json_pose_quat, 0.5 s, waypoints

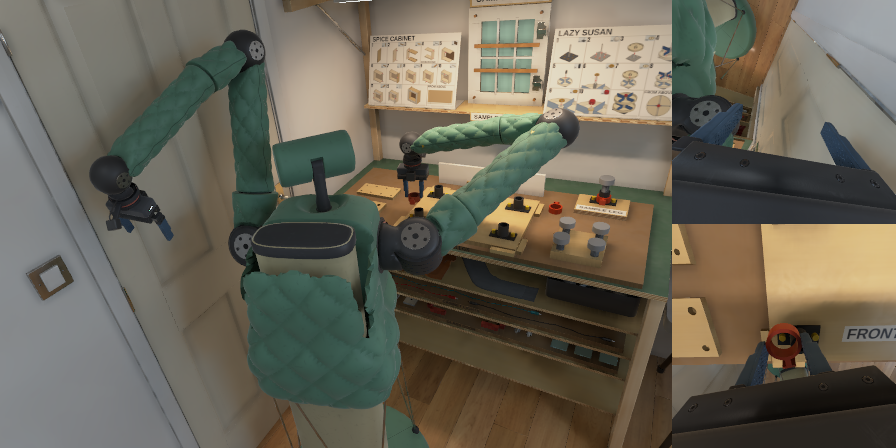R 616 -173 132, 0 1 -100, -12 -99 -1, 46. L -120 424 427, 32 12 -94, 6 99 15, 110. Base. Camera -967 -376 991, 81 28 -51, 24 -96 -14
{"right": {"position": [0.616, -0.173, 0.132], "rotation": [0.003, -0.998, 0.060, -0.002], "gripper": 0.046}, "left": {"position": [-0.120, 0.424, 0.427], "rotation": [0.162, 0.042, 0.984, 0.068], "gripper": 0.110}, "base": [0.000, 0.000, 0.000]}

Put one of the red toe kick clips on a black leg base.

{"right": {"position": [0.580, -0.194, 0.121], "rotation": [0.003, -0.989, 0.148, 0.000], "gripper": 0.036}, "left": {"rotation": [0.162, 0.042, 0.984, 0.067]}, "base": [0.000, 0.000, 0.001]}
